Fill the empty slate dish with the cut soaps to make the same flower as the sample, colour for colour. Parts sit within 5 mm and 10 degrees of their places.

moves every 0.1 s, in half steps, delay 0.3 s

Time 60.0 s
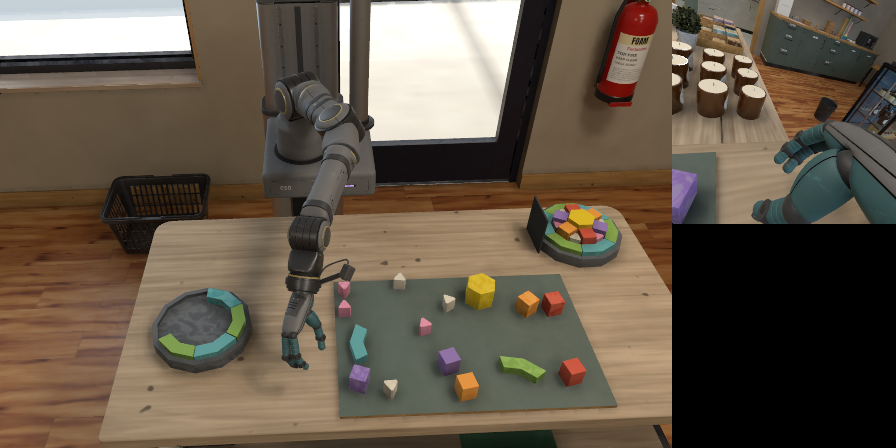C541 R488726420532592475438500422040t513513605i520565605m505565605e501676530

B500548499
B500555499
B500562499
B500567500
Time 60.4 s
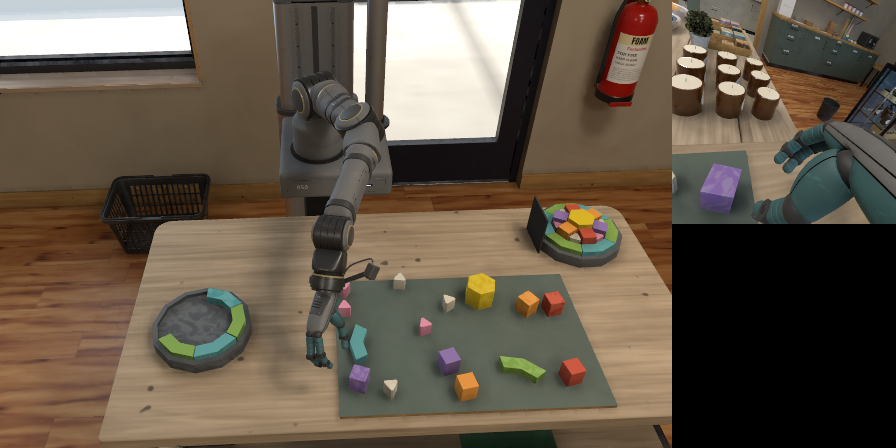C541 R503726420532591475438500422040t513513605i520565605m505565605e517676531

B500571500
B500573500
B500573499
B500571499
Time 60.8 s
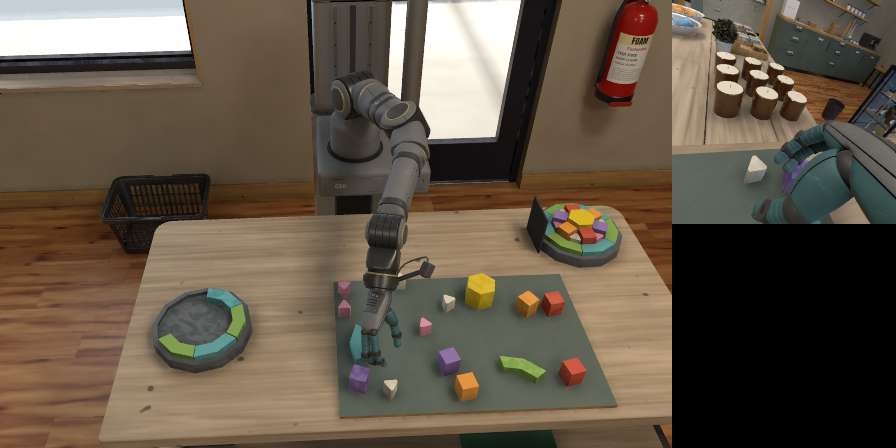C541 R526726421532592475438500422040t513513605i520565605m505565605e536676532

B500569499
B500565500
B500559500
B500551500
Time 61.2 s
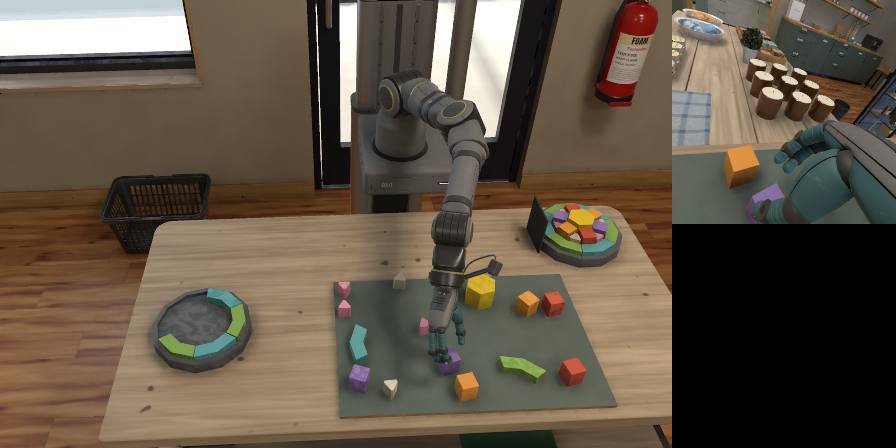C541 R556726422531592475437500422040t513513605i520565605m505565605e566676533

B500543499
B500534499
R496498500 B500525500
B500514500
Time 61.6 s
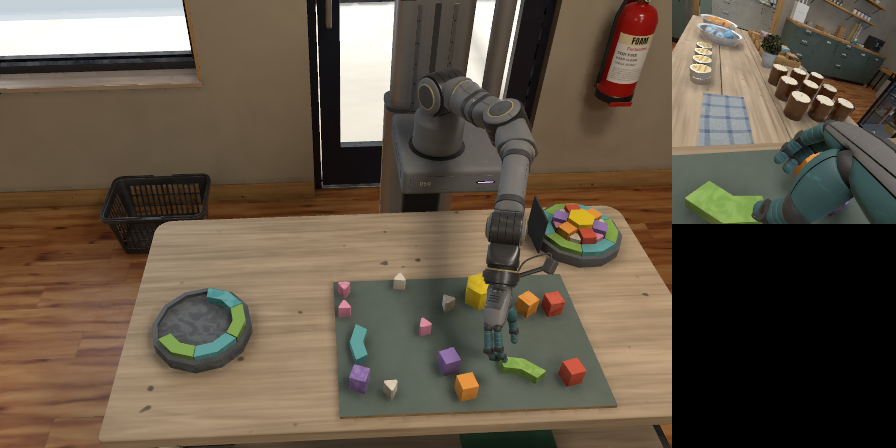C541 R579726423531592475437500422040t513513605i520565605m506565605e590676534

hold
hold
hold
hold
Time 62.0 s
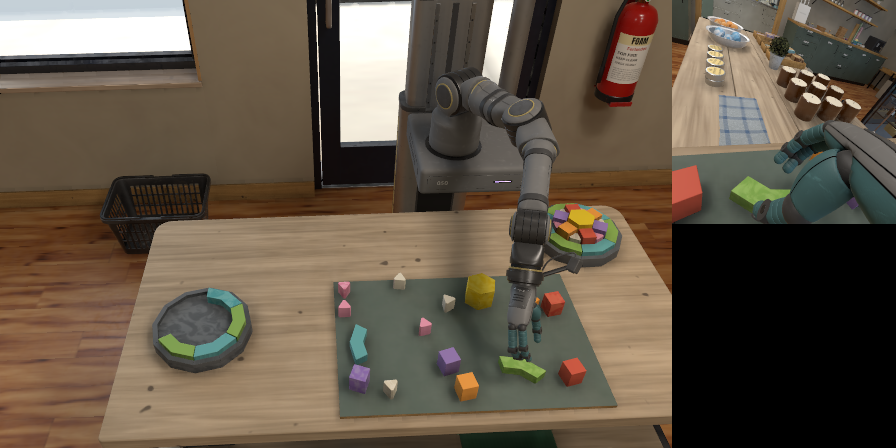C541 R588726423531592475437500422040t513513605i520565605m505565605e601676534

R504512492
R506526486
R505546484
R504556490498498500500
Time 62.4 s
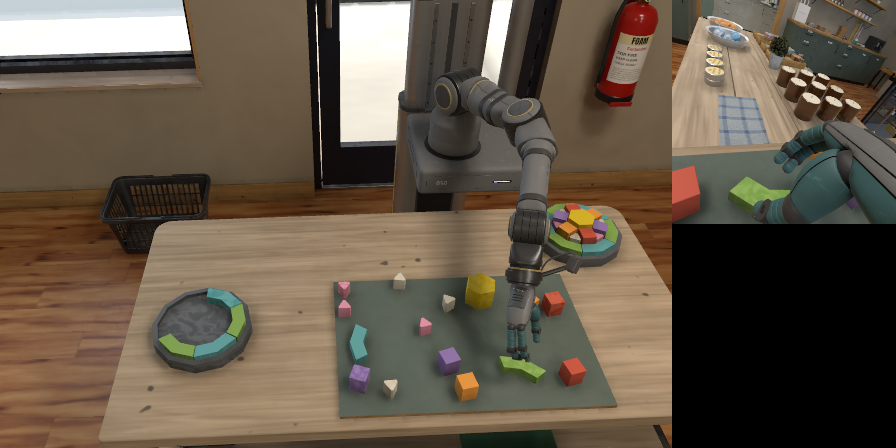C541 R587726423531592475437500422040t513513605i520565605m505565605e601677534

R500554496
R500544498
R498526500
hold
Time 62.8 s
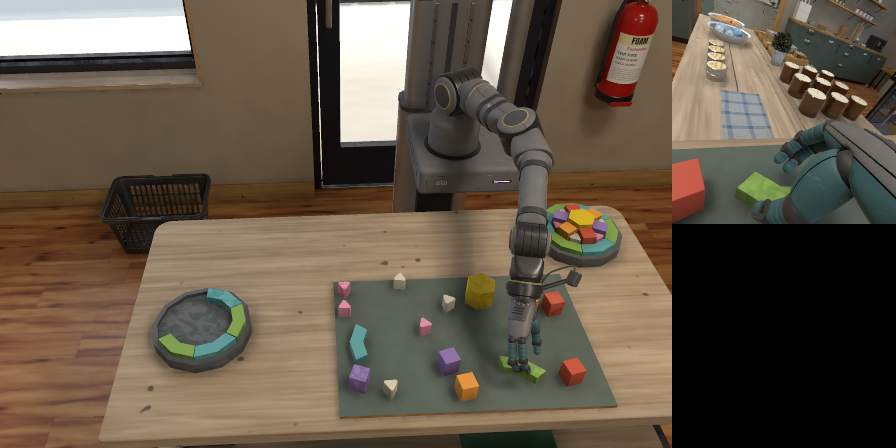C541 R588733421532592475438500422040t513513605i520565605m505565605e599681532

hold
hold
hold
Rt500506499i500495500m500496500
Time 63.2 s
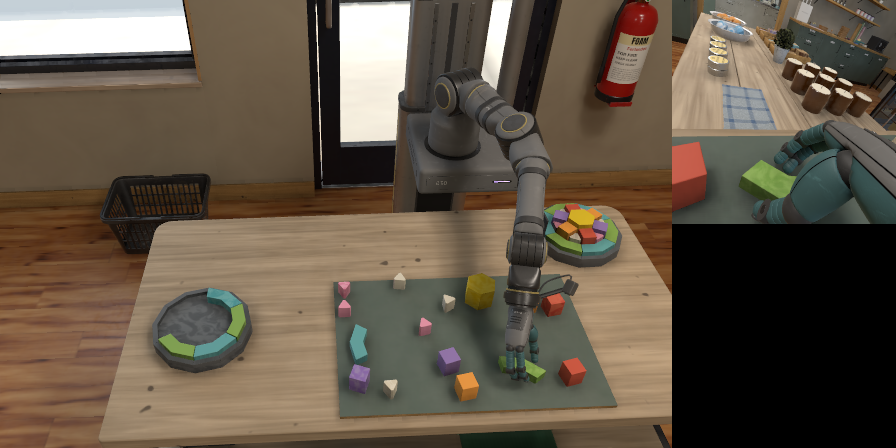C541 R588738421532591474438500422040t513513605i520565605m505565605e598684532

R500500500
Rt500505500m500496500
Rt500504500i500495500m500496500
Rt500503500i500496500m500496500
Rt500504500i500495500m500496500
Rt500504500i500495500m500496500
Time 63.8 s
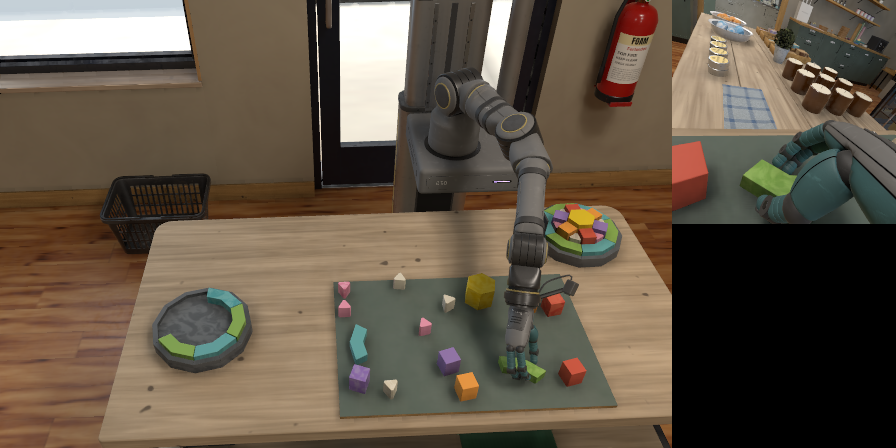C541 R588738421532591474438500422030t513518604i520560605m505561605e598684532

Ri500495500m500496500
Rt500499500i500501500m500498500
Rt500505499i500498499
Rt501510498i499496499m500498499
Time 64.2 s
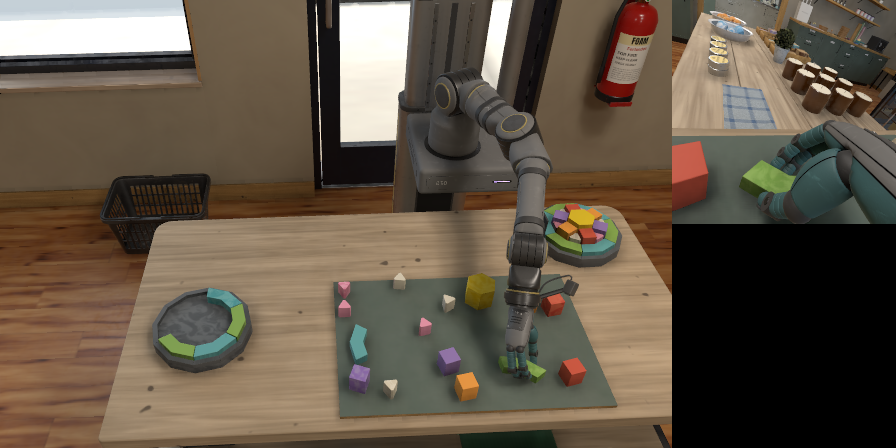C541 R588738421532591474438500422023t513521605i520556606m505557605e598684532

Rt501514496i499494498m500496498
hold
Ri499493498m499494498
Rt501512497i499492498
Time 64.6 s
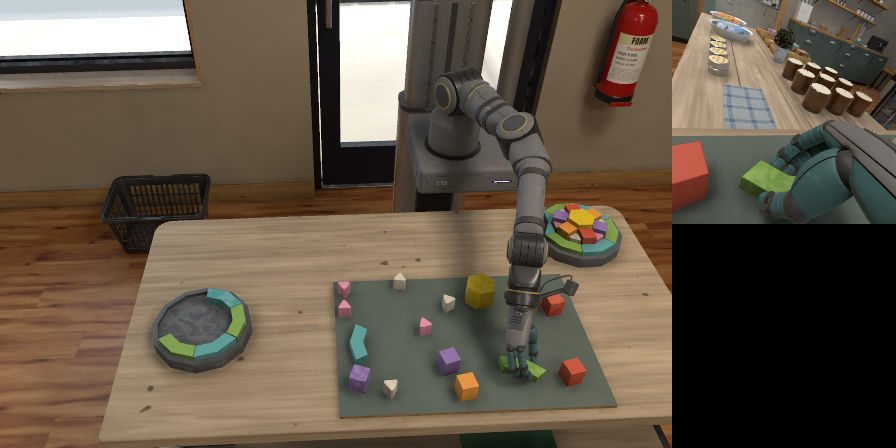C541 R588738421532591474438500422022t513522604i520556605m506556605e598684532

hold
Rm500494498
hold
R498494500
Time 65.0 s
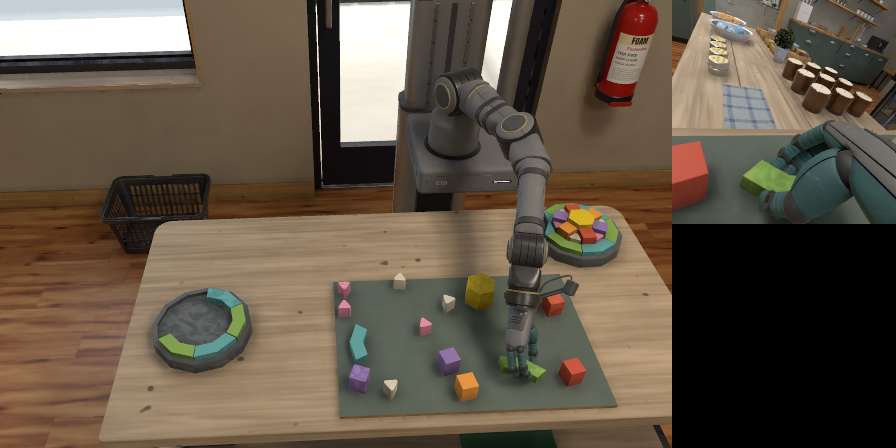C541 R588738421532591474438500422021t513523604i520555605m505556605e598684532

R498478502
R492456508500498500500
R465442531500486500500
R436442560500472500500e501396524
R407458589502454500500
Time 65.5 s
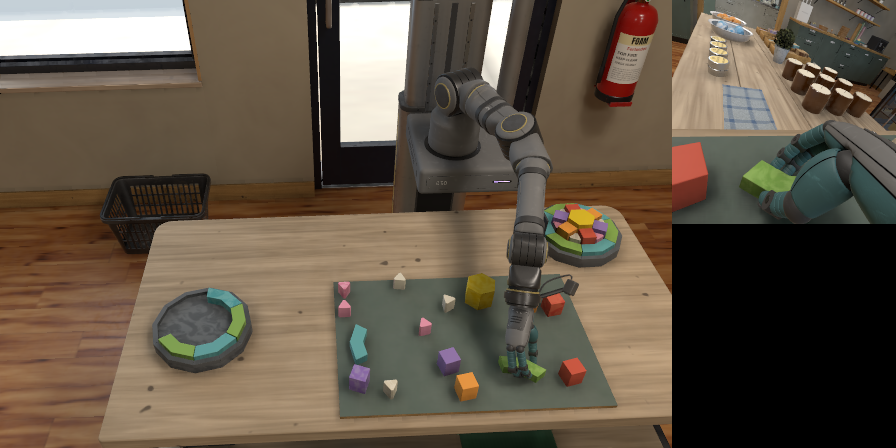C541 R588737421532591474438500422021t513522604i520555605m505555605e598683532

R394474608502438500500
R386484618502426500500
R380486622500418500500e398436510
R382486620498418500500e400466503
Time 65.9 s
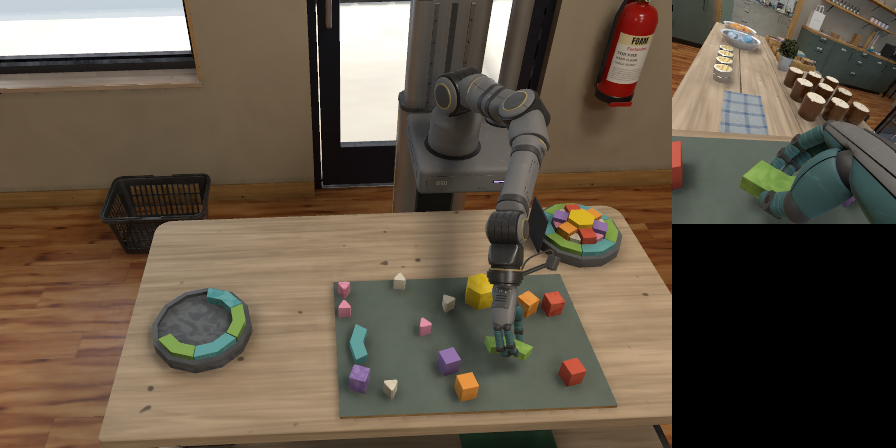C541 R580729429535591479448500414021t513522604i520555605m505555605e598669535

R384488616498424500500
R396490602500438500500
R411494589502452500500
R434500568502468500500
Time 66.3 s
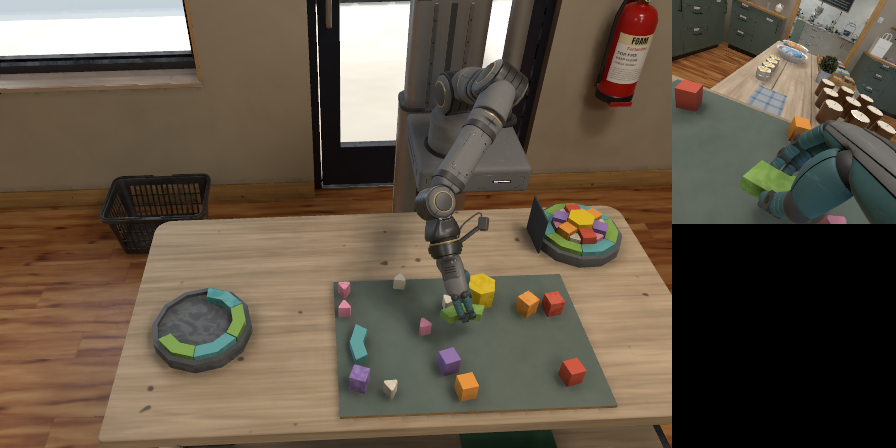C541 R561726449540592495490500401021t513522604i520555605m505555605e583655538

R452506548502480498500
R471508527
R486506514502494500500
hold
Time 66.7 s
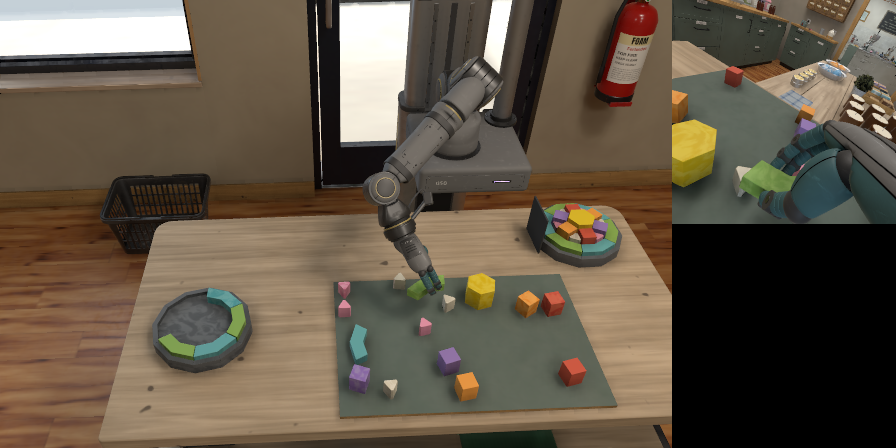C541 R545725466539592507522499402021t513522604i520555605m505555605e570654538

hold
hold
hold
hold
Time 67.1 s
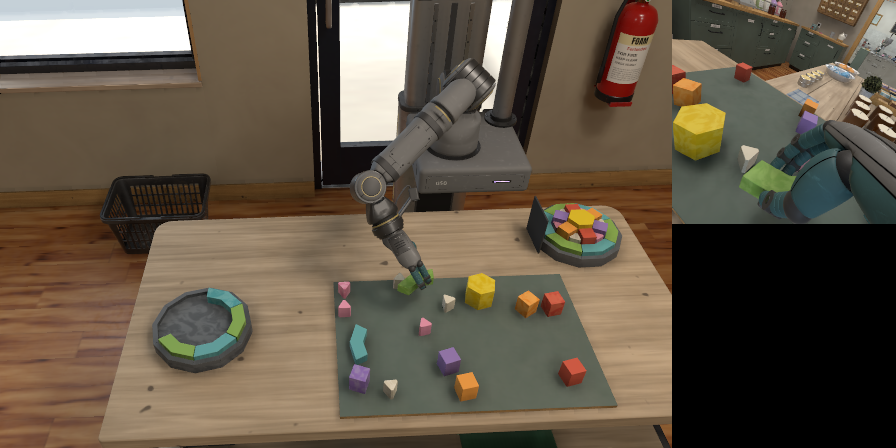C541 R542726469539592510525499403021t513522604i520555605m505555605e568655538

hold
R502500500
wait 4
B500497500
Ri500494499 B500490500
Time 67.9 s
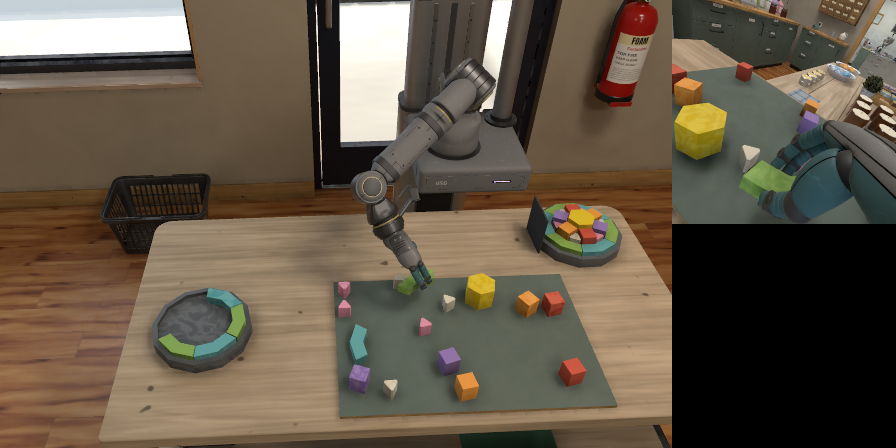C541 R543727469539592510525500403021t513522604i520555605m505555605e568655538

B500480500
B500471500
B500462500
B500454500
B500447501
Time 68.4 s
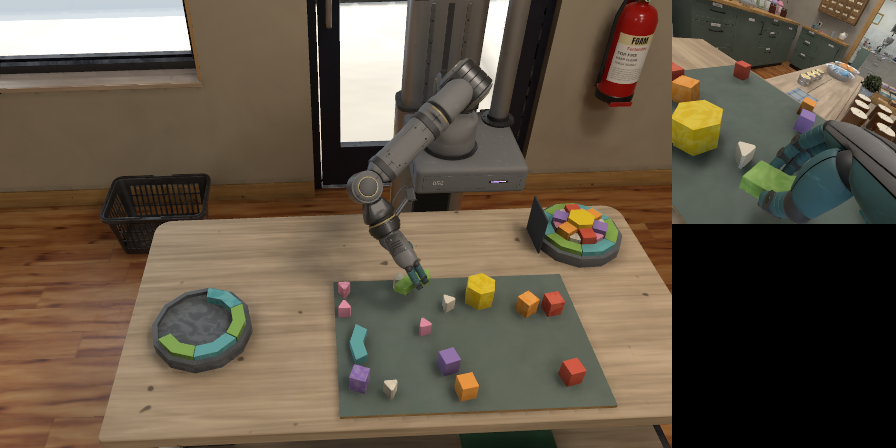C541 R539726469539592510525500403021t513522604i520555606m505555605e565655537

B500441501
B500435500
B500431500
B500428501
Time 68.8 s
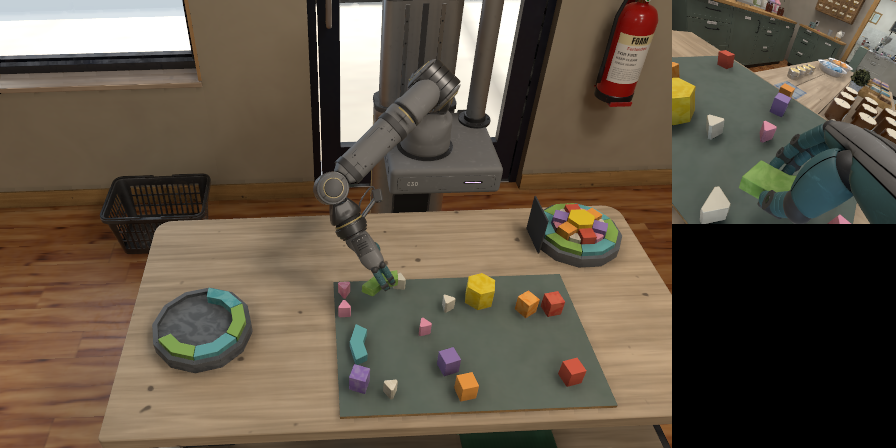C541 R521727468539592510525500403021t513522604i520555606m505555605e547655537

B500426501
B500425500
B500426500
B500428501
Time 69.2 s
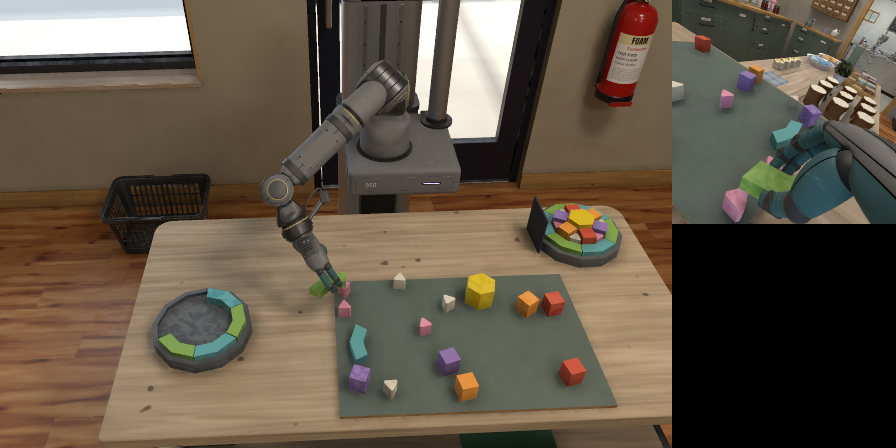C541 R494727467539592510525500403021t513522604i520555606m505555605e519655536

B500431501
B500435500
B500440500
B501446500
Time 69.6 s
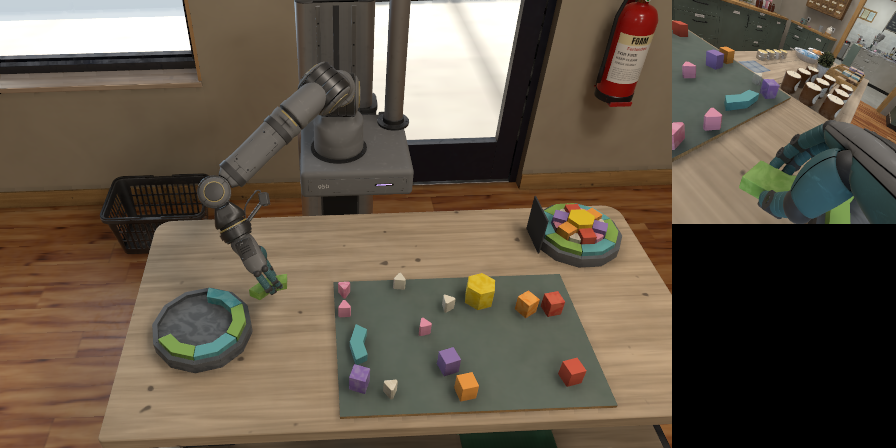C541 R464727466539592510525500403021t513522604i520555606m505555605e489655535

B501454500
B500462500
B500470501
B500479501
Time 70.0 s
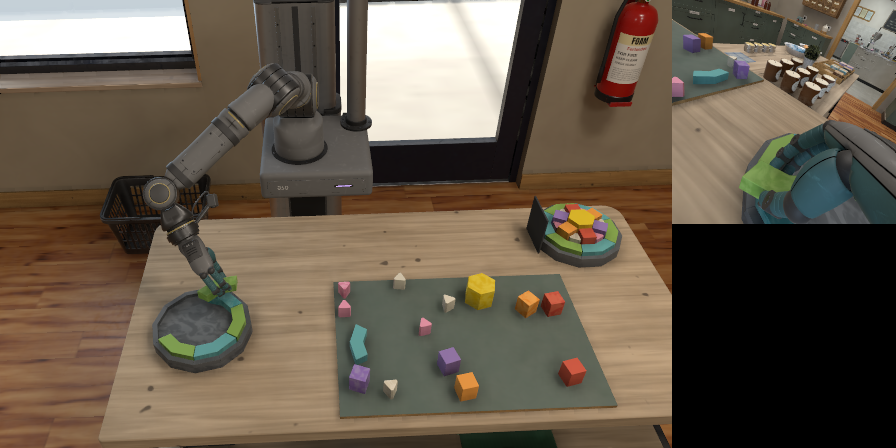C541 R439727465539592510526499403021t513522604i520555606m505555605e464655533

B500489500
hold
hold
hold
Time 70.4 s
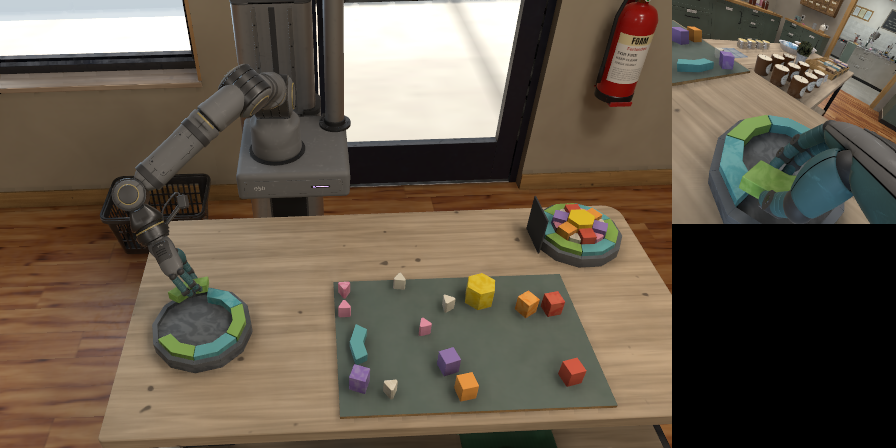C541 R426727464539592510526499403021t513522604i520555606m505555605e451655533

hold
hold
R498508502
R496516502
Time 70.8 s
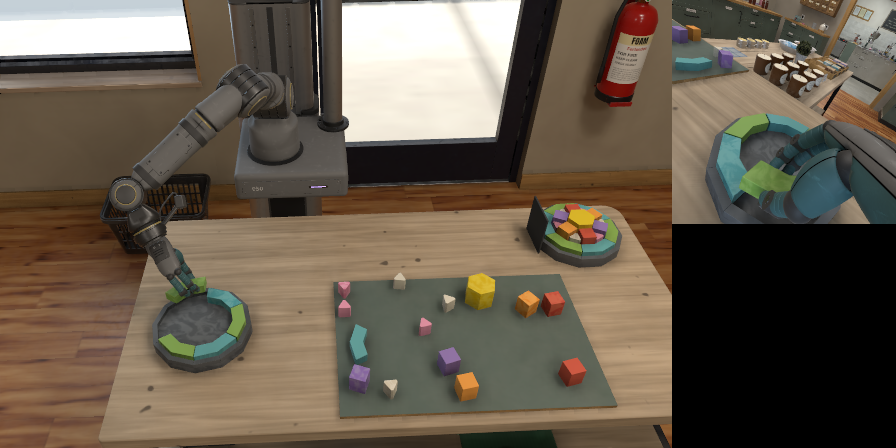C541 R425727464539592510526500403021t513522604i520555606m505555605e450655533

R494516502
hold
R498502500i499493498
R500500500500502500500
hold
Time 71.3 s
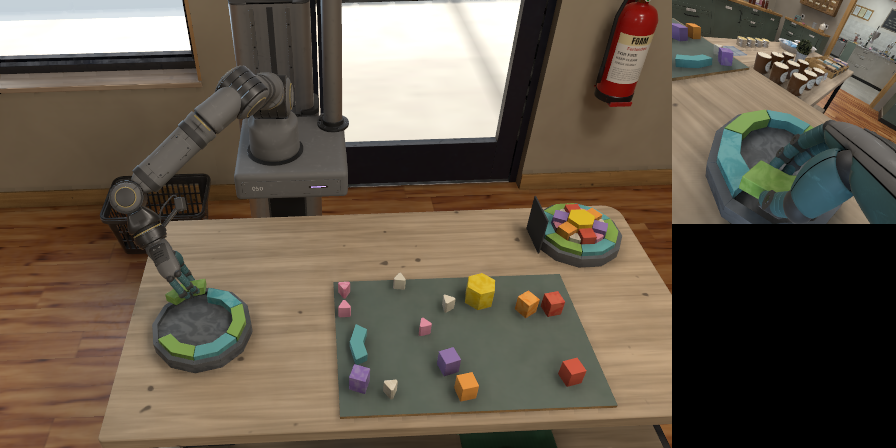C541 R425729464539592510526500403021t513522604i520555606m505555605e450656532

hold
hold
R500500500
R500502500500504498500
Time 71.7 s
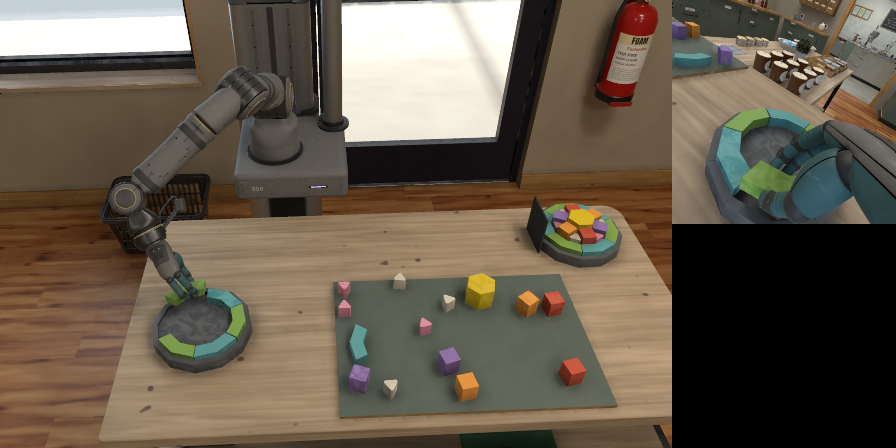C541 R424729464539592510525500403021t513522604i520555605m505555605e450656532

R500504500
R500506500
R500508500
R500512500
R500512500
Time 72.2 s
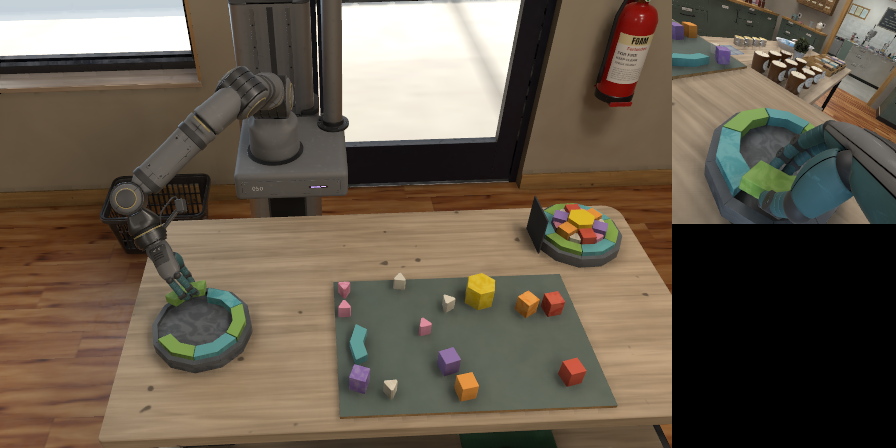C541 R425729464540591509523499403021t513522604i520555605m505555605e450656532

R500514500
R502514500
R502512500
R500510500
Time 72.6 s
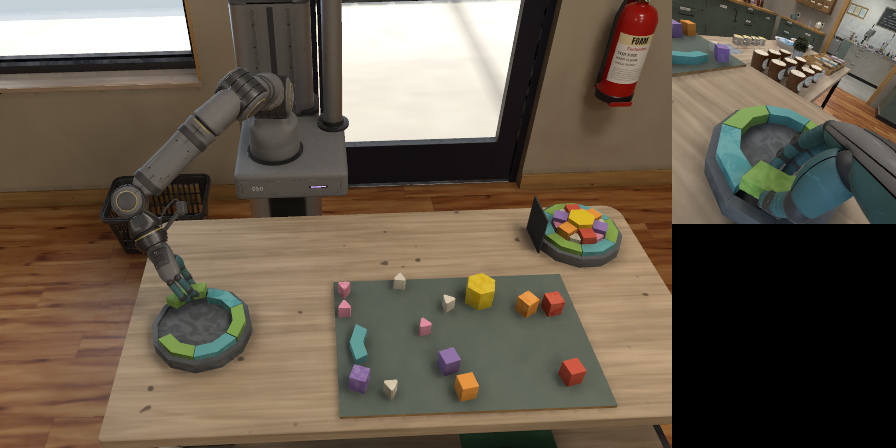C541 R425731464540591509523499403021t513522604i520555605m505555605e450657532

R498508502
R498506502
R498506504
R498506504
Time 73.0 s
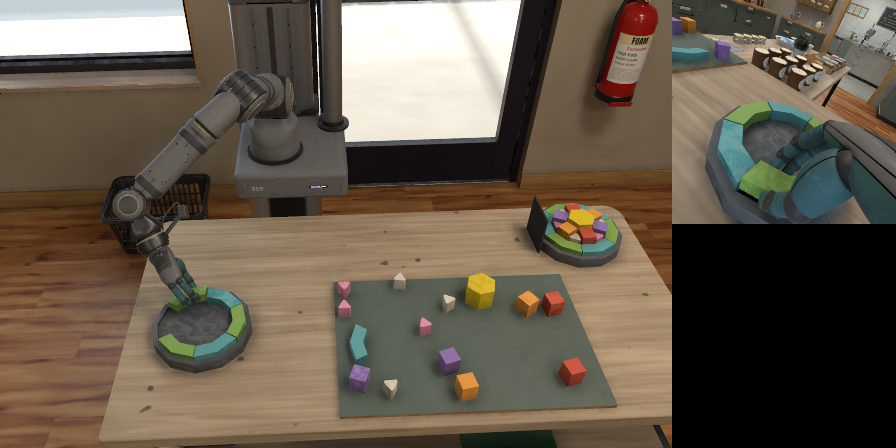C541 R425733464540591509523499403021t513522604i520555605m505555605e450658532

hold
hold
hold
hold
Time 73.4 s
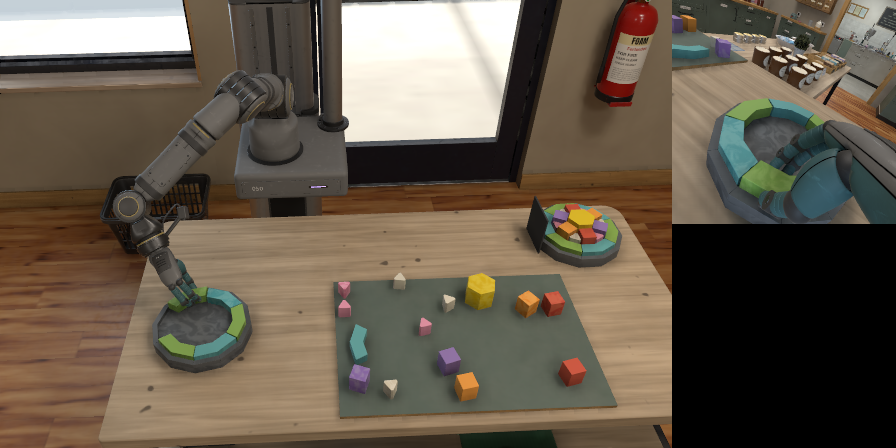C541 R425735464540591509523499403021t513522604i520555605m505555605e449658531

hold
Rt501509498i499495498m500496498
Rt500502500i500499500m500499500
Rt500499500i500501500m500501500
Rt500499500i500501500m500501500
Rt500498500i500502500m500502500
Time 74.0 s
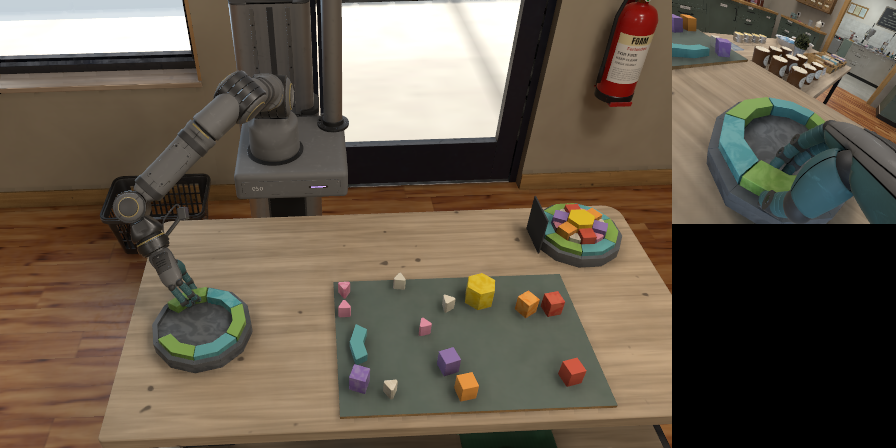C541 R425735465540591509523499403021t513522604i520555605m506556605e449658531

R500496500t500498500i500502500m500502500
R502480500t500494500i500508500m500506500
R510464496500498500500t500494500i500508500m500506500
R539454488498490506500m500505500
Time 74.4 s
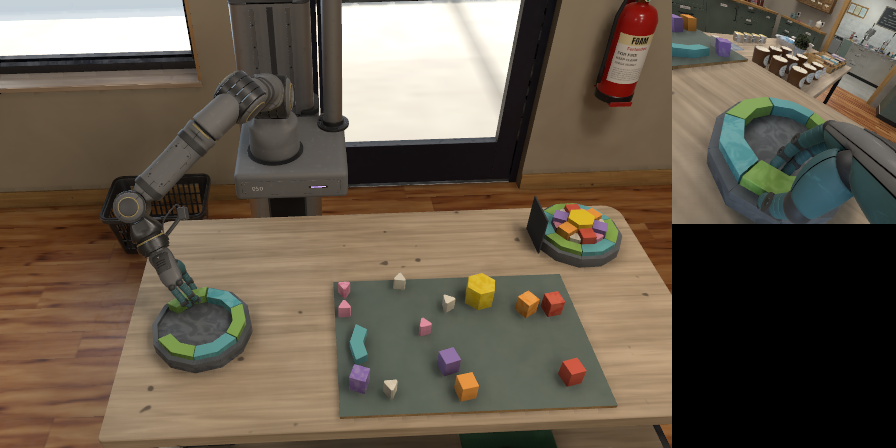C541 R425735465540591509523499403025t513520604i521557606m506558605e449658531

R575458475498480512500m500503500
R616470463495466522500e568484507
R642484456493454530500e580494503
R656494452489444536500i499500500e582504501
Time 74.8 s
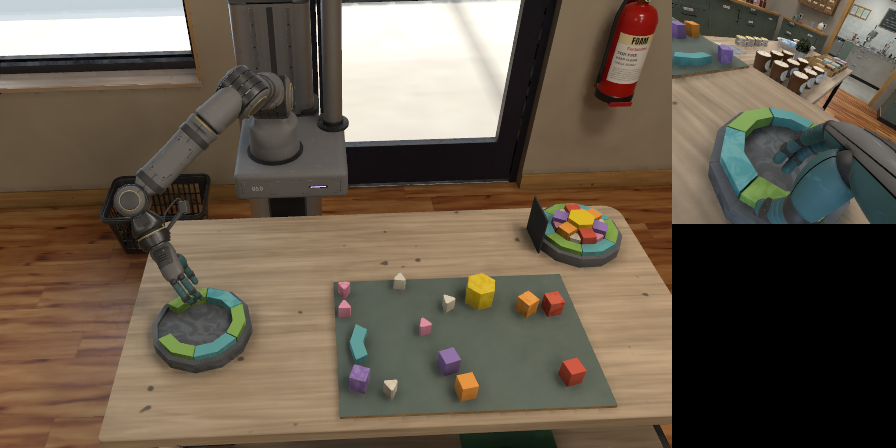C541 R429729463537592510528499404038t512514604i521565606m506564605e452654533

R662500452484436539500e578510503
R664500451478432539500e574516503
R664502453474430539500e570522503
R662502454471430535500e564526503
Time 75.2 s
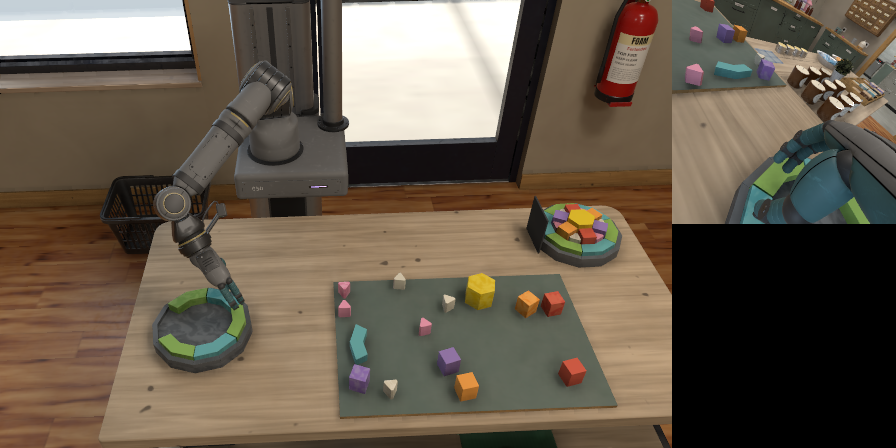C541 R450727456519597513550502414039t513514604i520565606m506565605e462654533

R658504456469434533500e558532500
R648504458469440525500e548538498
R636504463471450519500
R615502469477460513500
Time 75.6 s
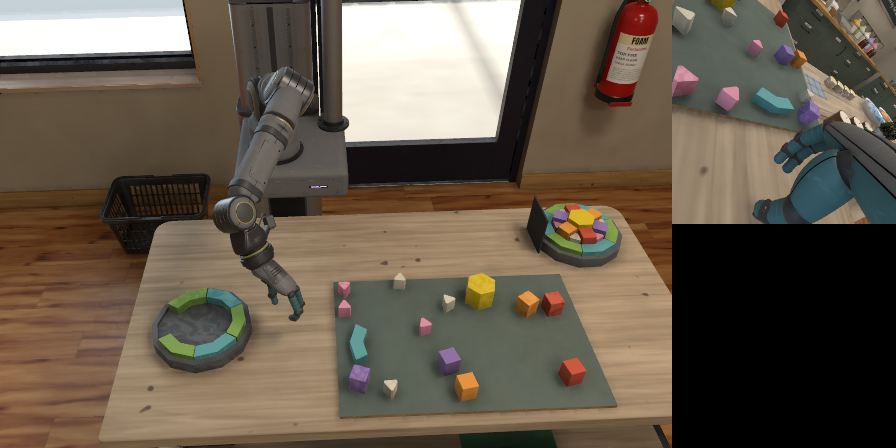C541 R477728448493600501580506440039t513514604i520565606m506565605e474657534

R595502474482470509500
R571502479488480506500
R551502484492488502500
R528500491
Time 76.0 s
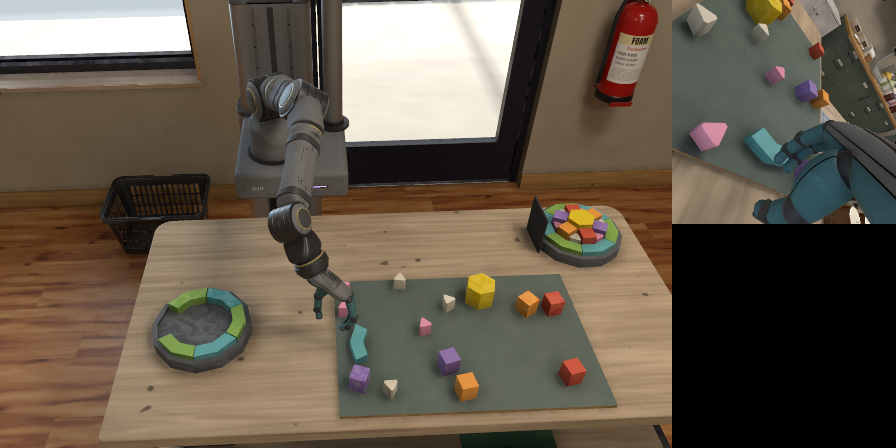C541 R499728441484597482593509464039t513514604i520565606m506565605e482664533

R512500496498498500500
hold
R500498500
hold
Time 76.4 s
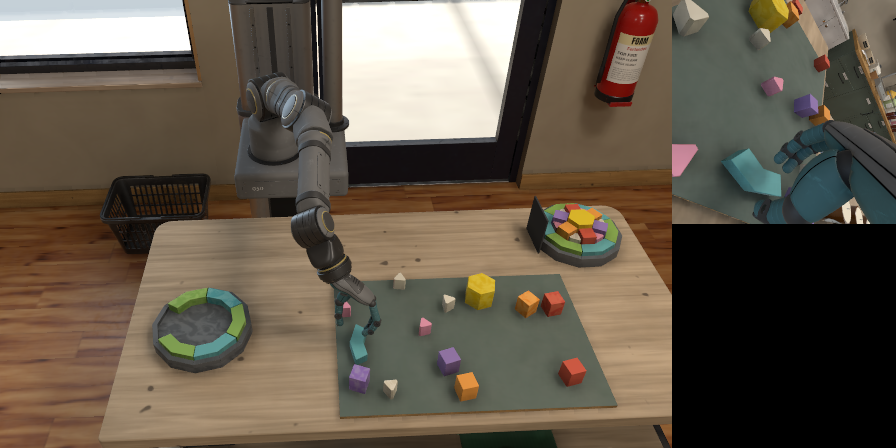C541 R507729438484596477595509471039t513514604i520565606m506565605e483669531

hold
R506516506
R512536510500500498500
R514550511
R506550506
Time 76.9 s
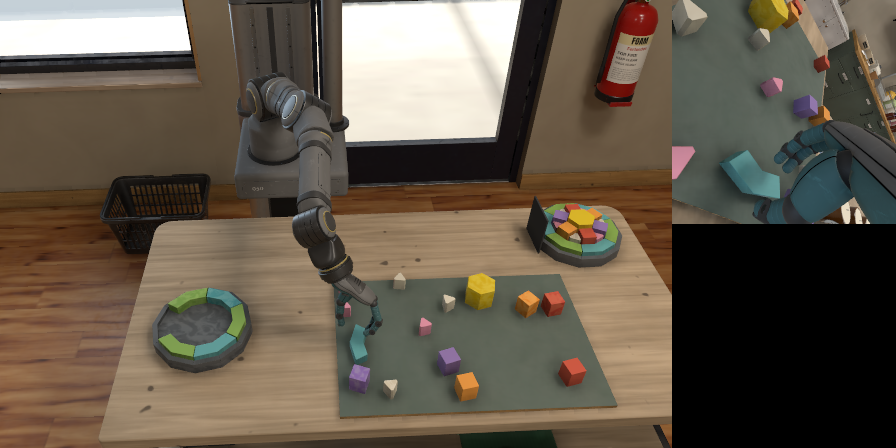C541 R508729438484596477595509471039t513514604i520565606m506565605e483669531

R502534502
hold
hold
hold
